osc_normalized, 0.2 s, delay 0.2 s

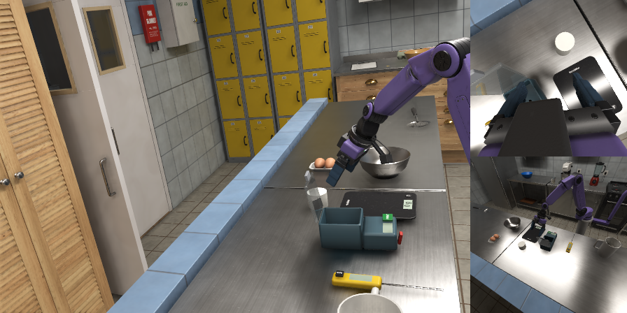R 485 -334 159, 49 -18 -85, -32 -95 2, 94. Camera 269 783 634, 41 -85 -32, -91 -38 -16

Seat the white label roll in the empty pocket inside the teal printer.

[0.171, -0.179, -0.131, -0.019, -0.056, -0.183, -1.00]
